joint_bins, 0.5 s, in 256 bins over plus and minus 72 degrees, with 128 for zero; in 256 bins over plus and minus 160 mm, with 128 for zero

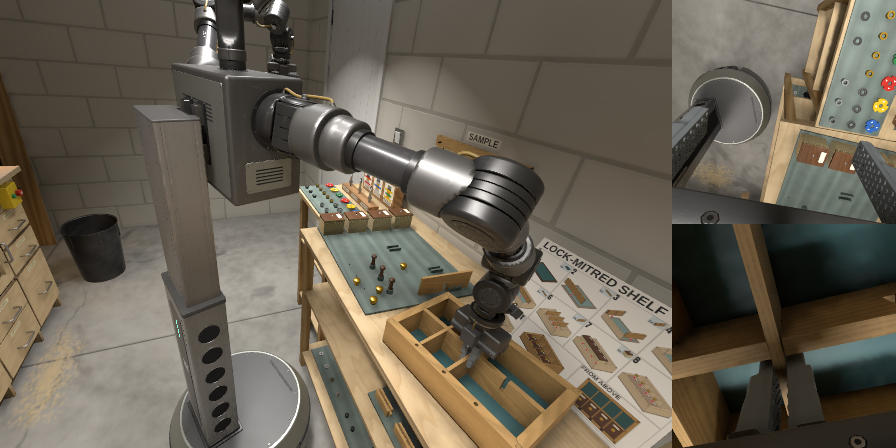R joints 81 85 -122 92 -49 -2 -76, 303 -640 928, 0 -1 -100, -13 -99 1, 7. L joints 157 46 -138 111 -83 41 -150, 422 403 1372, 0 0 -100, 94 -33 0, 110. Torso joints 908. Base. Camera -287 -786 1519, 59 66 -47, 77 -64 8

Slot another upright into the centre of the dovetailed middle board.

128 128 128 128 128 128 128 46 128 128 128 128 128 128 128 255 128 128 128 128
